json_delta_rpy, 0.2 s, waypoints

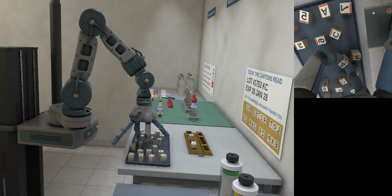R 415 -40 43, 0 0 -100, -59 81 0, 13, tips 0 -15 158, 123 0 139, 0 17 158, -123 0 139. Base. Camera 570 -1082 437, -13 97 -19, 99 14 5

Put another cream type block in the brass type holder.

{"arm": {"position": {"x": 2.6, "y": 1.3, "z": 25.5}, "rotation": {"roll": 0.0, "pitch": 0.0, "yaw": -0.5}, "grip": 0.00, "thumb": {"thumb_x": 0.0, "thumb_y": 2.0, "thumb_z": -1.2}, "index": {"index_x": -4.0, "index_y": 0.0, "index_z": 3.0}, "middle": {"middle_x": 0.0, "middle_y": -3.2, "middle_z": -1.7}, "ring": {"ring_x": 4.0, "ring_y": 0.0, "ring_z": 3.0}}}
